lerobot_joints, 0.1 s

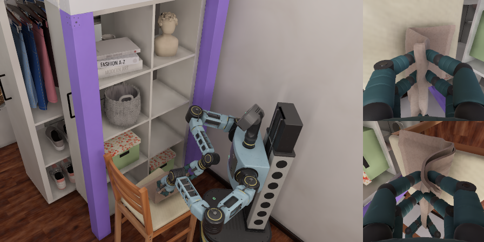R joints 103 8 -103 127 -113 99 159, 365 -6 585, 58 -15 -80, -59 60 -54, 3, tips 18 -7 130, 19 12 130, -19 7 132, -19 -8 132. L joints 91 54 -92 116 -98 64 18, 490 115 584, 31 -32 -90, 62 -65 44, 1, tips 20 8 128, 19 -9 130, -19 -9 129, -19 7 129. Torso joints 300. Camera 479 1270 1955, -3 -79 -61, -100 -2 9
{"right_j1.pos": 103.1, "right_j2.pos": 8.3, "right_j3.pos": -102.8, "right_j4.pos": 126.9, "right_j5.pos": -113.5, "right_j6.pos": 98.7, "right_j7.pos": 158.8, "right_grip.pos": 3, "right_thumb_x.pos": 17.9, "right_thumb_y.pos": -7.3, "right_thumb_z.pos": 130.4, "right_index_x.pos": 18.6, "right_index_y.pos": 11.9, "right_index_z.pos": 129.7, "right_middle_x.pos": -18.6, "right_middle_y.pos": 7.0, "right_middle_z.pos": 131.7, "right_ring_x.pos": -18.6, "right_ring_y.pos": -8.0, "right_ring_z.pos": 131.7, "left_j1.pos": 90.7, "left_j2.pos": 53.9, "left_j3.pos": -91.8, "left_j4.pos": 116.3, "left_j5.pos": -98.3, "left_j6.pos": 63.7, "left_j7.pos": 18.3, "left_grip.pos": 1, "left_thumb_x.pos": 19.6, "left_thumb_y.pos": 7.9, "left_thumb_z.pos": 128.2, "left_index_x.pos": 18.6, "left_index_y.pos": -9.1, "left_index_z.pos": 130.1, "left_middle_x.pos": -18.6, "left_middle_y.pos": -9.2, "left_middle_z.pos": 129.4, "left_ring_x.pos": -18.6, "left_ring_y.pos": 7.5, "left_ring_z.pos": 129.3, "t1.pos": 300.4}

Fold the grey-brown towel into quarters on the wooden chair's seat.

{"right_j1.pos": 102.9, "right_j2.pos": 17.7, "right_j3.pos": -106.2, "right_j4.pos": 127.7, "right_j5.pos": -117.2, "right_j6.pos": 93.3, "right_j7.pos": 153.1, "right_grip.pos": 0, "right_thumb_x.pos": 18.1, "right_thumb_y.pos": 2.8, "right_thumb_z.pos": 125.3, "right_index_x.pos": 18.6, "right_index_y.pos": -1.4, "right_index_z.pos": 123.6, "right_middle_x.pos": -18.6, "right_middle_y.pos": -12.0, "right_middle_z.pos": 121.7, "right_ring_x.pos": -18.6, "right_ring_y.pos": 11.1, "right_ring_z.pos": 121.7, "left_j1.pos": 89.1, "left_j2.pos": 43.2, "left_j3.pos": -91.8, "left_j4.pos": 105.0, "left_j5.pos": -99.3, "left_j6.pos": 61.9, "left_j7.pos": 17.1, "left_grip.pos": 0, "left_thumb_x.pos": 18.8, "left_thumb_y.pos": -9.9, "left_thumb_z.pos": 118.1, "left_index_x.pos": 18.6, "left_index_y.pos": 22.9, "left_index_z.pos": 108.0, "left_middle_x.pos": -18.6, "left_middle_y.pos": 21.3, "left_middle_z.pos": 108.9, "left_ring_x.pos": -18.6, "left_ring_y.pos": -22.1, "left_ring_z.pos": 109.0, "t1.pos": 300.4}
